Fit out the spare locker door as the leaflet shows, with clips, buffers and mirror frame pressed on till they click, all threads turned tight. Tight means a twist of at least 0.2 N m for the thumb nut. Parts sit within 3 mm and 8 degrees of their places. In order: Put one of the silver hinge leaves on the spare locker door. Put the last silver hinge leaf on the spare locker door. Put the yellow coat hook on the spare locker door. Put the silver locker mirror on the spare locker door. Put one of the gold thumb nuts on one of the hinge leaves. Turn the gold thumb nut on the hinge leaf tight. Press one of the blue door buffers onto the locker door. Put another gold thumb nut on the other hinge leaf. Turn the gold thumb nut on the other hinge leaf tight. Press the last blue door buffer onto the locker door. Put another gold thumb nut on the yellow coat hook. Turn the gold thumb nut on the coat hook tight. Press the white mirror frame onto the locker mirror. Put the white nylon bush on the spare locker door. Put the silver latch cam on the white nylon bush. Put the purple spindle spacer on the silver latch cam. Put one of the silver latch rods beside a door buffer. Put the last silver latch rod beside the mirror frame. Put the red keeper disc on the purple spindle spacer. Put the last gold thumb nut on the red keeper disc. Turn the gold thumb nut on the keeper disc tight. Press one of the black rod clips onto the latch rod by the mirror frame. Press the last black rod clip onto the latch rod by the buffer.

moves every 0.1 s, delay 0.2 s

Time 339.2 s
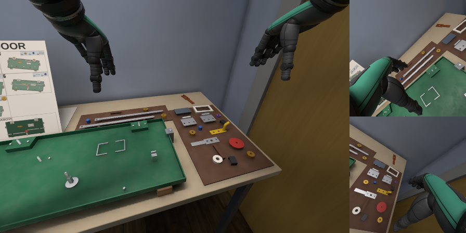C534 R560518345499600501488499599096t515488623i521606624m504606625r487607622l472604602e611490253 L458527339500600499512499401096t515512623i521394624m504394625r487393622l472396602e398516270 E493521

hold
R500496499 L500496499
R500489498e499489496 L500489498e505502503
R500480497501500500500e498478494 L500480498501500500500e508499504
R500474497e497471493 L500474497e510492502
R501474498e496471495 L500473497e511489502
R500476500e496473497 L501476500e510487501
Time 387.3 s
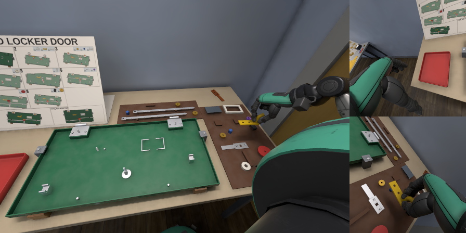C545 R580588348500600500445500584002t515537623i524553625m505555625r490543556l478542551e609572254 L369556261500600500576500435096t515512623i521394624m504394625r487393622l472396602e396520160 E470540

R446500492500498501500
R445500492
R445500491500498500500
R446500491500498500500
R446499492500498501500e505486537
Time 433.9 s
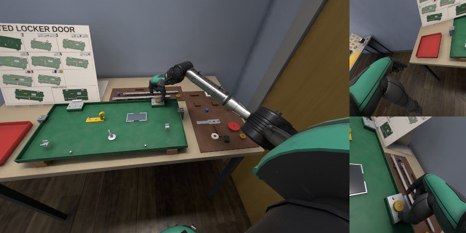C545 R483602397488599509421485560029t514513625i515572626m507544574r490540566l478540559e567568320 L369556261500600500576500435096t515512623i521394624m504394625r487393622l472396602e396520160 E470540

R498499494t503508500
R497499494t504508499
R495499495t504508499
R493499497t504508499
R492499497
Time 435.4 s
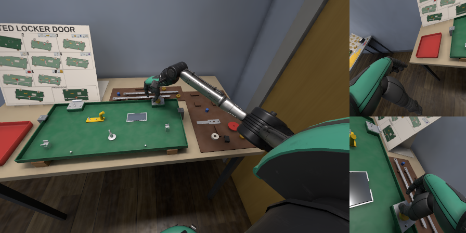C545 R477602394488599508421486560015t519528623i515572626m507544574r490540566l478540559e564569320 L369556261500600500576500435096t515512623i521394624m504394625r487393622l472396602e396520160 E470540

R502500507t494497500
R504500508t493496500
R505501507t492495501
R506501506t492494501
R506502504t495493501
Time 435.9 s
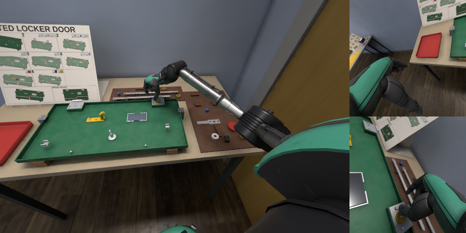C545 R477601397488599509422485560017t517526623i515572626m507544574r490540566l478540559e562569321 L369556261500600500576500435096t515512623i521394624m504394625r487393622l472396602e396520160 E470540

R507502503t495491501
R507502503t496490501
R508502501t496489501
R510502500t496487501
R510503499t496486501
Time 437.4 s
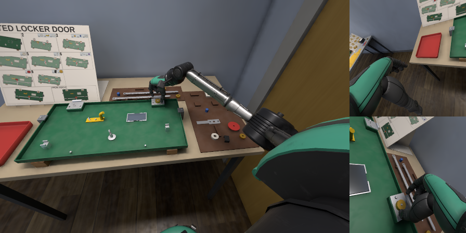C545 R483602395488599509421485560026t513516625i515572626m507544574r490540566l478540559e568569319 L369556261500600500576500435096t515512623i521394624m504394625r487393622l472396602e396520160 E470540

R494500496t504507499
R492499496t505507499
R492499498t504508499
R493500500t503509499
R493500501t503510499
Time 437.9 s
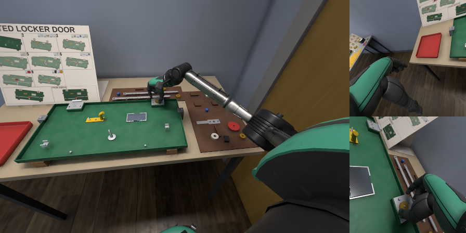C545 R481602393488599509421486560025t515517625i515572626m507544574r490540566l478540559e568569319 L369556261500600500576500435096t515512623i521394624m504394625r487393622l472396602e396520160 E470540

R491500501t503512499
R491501502t503514498
R500500501500500500500t503516498
Rt504518497
R500501501t502517497
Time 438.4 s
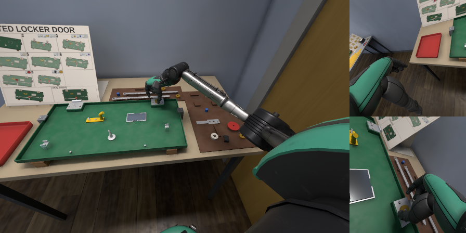C545 R478601393489599508421486560029t515514625i515572626m507544574r490540566l478540559e565569320 L369556261500600500576500435096t515512623i521394624m504394625r487393622l472396602e395520160 E470540

hold
Rt499512498
Rt498512498
hold
R499498500500499500500t497511498
R501495499499498499500t497511498
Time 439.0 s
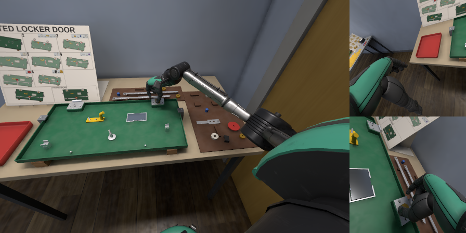C545 R480601393489599508422486560021t518522624i515572626m507544574r490540566l478540559e566569320 L369556261500600500576500435096t515512623i521394624m504394625r487393622l472396602e395520160 E470540

R501491500498495497500t497510498
R502488502498493495500t496508499
R507492501497491494500t498498500
R512497501496491494500t500491502
R509504501497494495500t501490502
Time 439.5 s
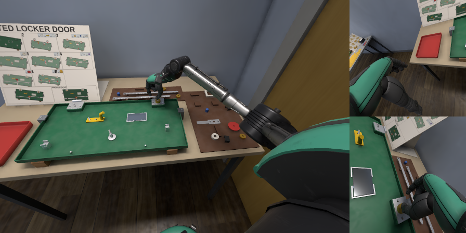C545 R481598392494600505416493554011t514532623i515572626m507544574r490540566l478540559e565567321 L369556261500600500576500435096t515512623i521394624m504394625r487393622l472396602e396520160 E470540

R503511501498497497500t501494501
R500513500
R500512500
R500507500
R501502500
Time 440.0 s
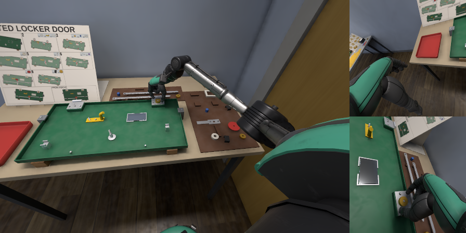C545 R484602392500600500412500548021t515522625i515572626m507544574r490540566l478540559e563565322 L369556261500600500576500435096t515512623i521394624m504394625r487393622l472396602e396520160 E470540

hold
hold
R501501500t500504500i500497500
R502502500500499501500t500506500i500494500
Rt500506500i500494500
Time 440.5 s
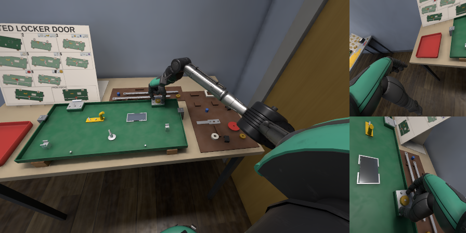C545 R484603392500600500412500548021t515522625i515572626m507544574r490540566l478540559e563566322 L369556261500600500576500435096t515512623i521394624m504394625r487393622l472396602e396520160 E470540

Rt500505500i500494500
Rt500505500i500494500
Rt500505500i500499500
Rt501512496i502485495m500500499r500500499l501500499
Rt503525490i505473489m500500497r500500497l501500498
Rt505535483i507464482l501500497
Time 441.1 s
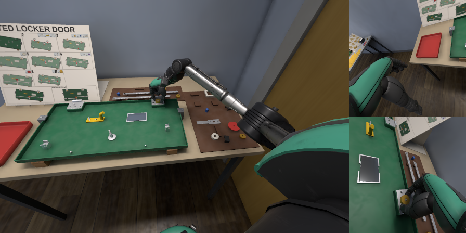C545 R485604392499600500412499547011t515529625i515566626m507544574r490540566l478540559e564566322 L369556261500600500576500435096t515512623i521394624m504394625r487393622l472396602e396520160 E470540

R500499499t505534484m500500497r500500497
Rt505533485m500500497r500500497l500500498
Ri505466483m500500497r500500497l500500498
Rm500500497r500500497l500500498
hold
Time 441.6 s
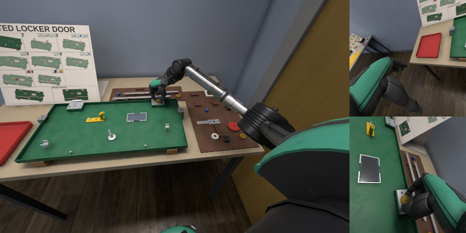C545 R485604392499600500412499547007t513531624i516564625m507544569r490540562l479540556e564566322 L369556261500600500576500435096t515512623i521394624m504394625r487393622l472396602e396520160 E470540

Rt507533484m500500497r500501497l500501498
hold
Rm500500497l500501498
Rt507533485m500501498r499501498
R501499500
hold
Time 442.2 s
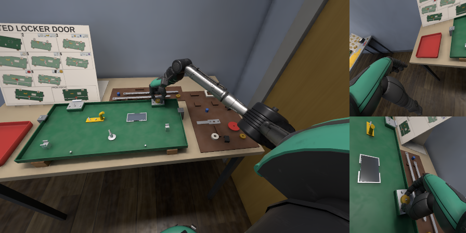C545 R485604392499600500412499547007t514531624i517564625m507544564r491541557l479541552e564566322 L369556261500600500576500435096t515512623i521394624m504394625r487393622l472396602e396520160 E470540

Rt507533485r500502499l500501499
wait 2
R501498500t504518494i502482494r499500500
Rt499500500i500499500r500499500l500499501
Rt500499500i500501500
R501499500t500499500i500501500
R501499500t500498500i500501500
Rt500497500i500501500
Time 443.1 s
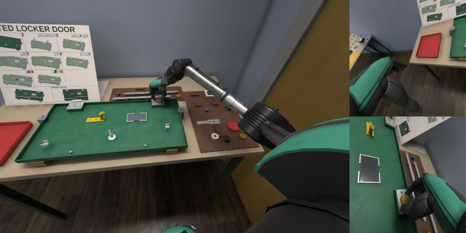C545 R485604392499600500412499547011t514529624i517567626m507545563r490542556l478541551e564566322 L369556261500600500576500435096t515512623i521394624m504394625r487393622l472396602e396520160 E470540

Rt500494500i499504499m500499504r500499502l501499502
R500500500500501500500t501496500i499504499m500498507r500498506l501497503
R500500500500507500500m500499507r500499505l501499505
R500500499500513500500i499499500m499500506
R500500499500515500500m499501504r500500502l500500502
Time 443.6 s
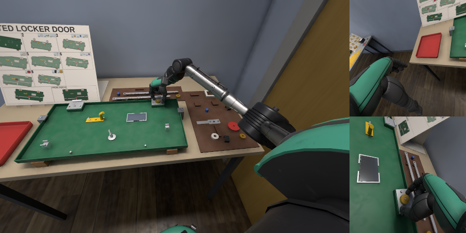C545 R485603393499600500413499549018t514524624i516571625m507543568r490540560l478539554e564566322 L369556261500600500576500435096t515512623i521394624m504394625r487393622l472396602e396520160 E470540

R500500499500516500500r500500502l500500502
R499500499500516500500m500500502r500500502
R499500500500516500500r500500502l501500502
R499500500500516500500r500500502
R500499499500515500500r500500502
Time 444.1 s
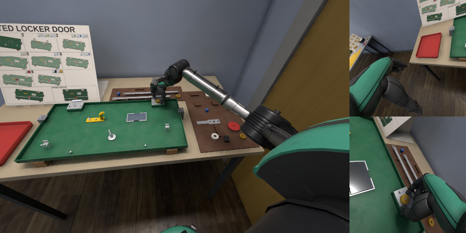C545 R485604392499600500430499572018t515524624i515570625m506543574r490541564l478539558e566568320 L369556261500600500576500435096t515512623i521394624m504394625r487393622l472396602e396520160 E470540

R500499499500509499500l500500501
hold
hold
R501500500500500500500
Rt500502500i500498500
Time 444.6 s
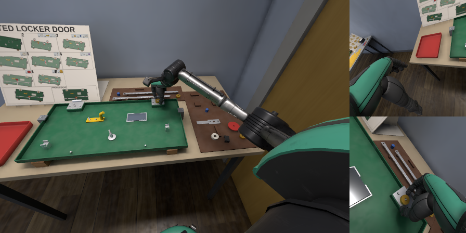C545 R485603392499600500444499583018t515524624i515570625m506543574r490540566l479539560e565569320 L369556261500600500576500435096t515512623i521394624m504394625r487393622l472396602e396520160 E470540

R500501500t500504500i500496500
R500501500i500496500
Rt500503500i500495500
Rt500503500i500495500
Ri499500500
Rt500503501i500501500
Rt500505499i501491498l500500499
Rt502518494i504476492m500500497r500500498l500500498
Rt503530487i506466485r500500497l501500497
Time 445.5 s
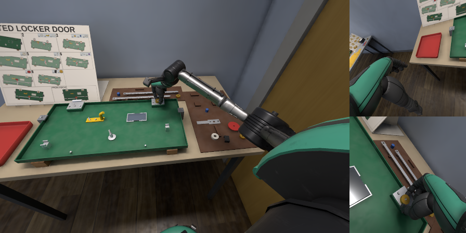C545 R485604392499600500444499583010t515530625i515567626m506543574r490540566l479539560e565569320 L369556261500600500576500435096t515512623i521394624m504394625r487393622l472396602e396520160 E470540

R500500499t504532485i507465483m500500497r500500497
Rt504533485i507464483m500500497r500500497l501501497
Rm500500497r500500497
Rm500500497r500500497l500500498
Ri507464482m500500497r500500497l500500498
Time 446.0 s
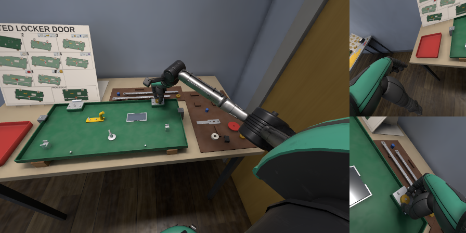C545 R485604392499600500444499583007t515532624i515564625m506543570r490540562l479540556e565569320 L369556261500600500576500435096t515512623i521394624m504394625r487393622l472396602e396520160 E470540

hold
Rm500500497r500501497l500501498
R500500499500502500500
R500500499500512500500
R500500499500523500500m500501498r499501499l500501499
R500500499500528500500
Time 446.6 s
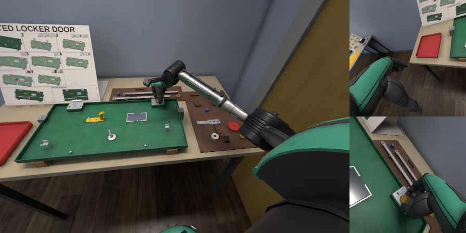C545 R485604392499600501445499583007t515532624i516564626m506544565r490541557l479541552e565569320 L369556261500600500576500435096t515512623i521394624m504394625r487393622l472396602e396520160 E470540

R500500499500529499500
R501500500500529499500
R501500500500530499500t512532485r500501499e479501502
R501500499500530499500
R502500499500530499500
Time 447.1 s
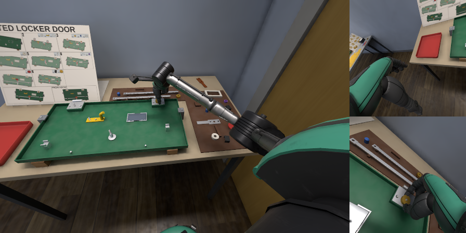C545 R485604392499600501489499599006t508532623i517563626m506544563r490542556l478542551e558572319 L369556261500600500576500435096t515512623i521394624m504394625r487393622l472396602e396520160 E470540

R502500499500530499500t515533485i505465483
R501500499500528499500
R501500498500522499500
R502500498500515499500t518533485i505466483
R502500498499511499500t520533484
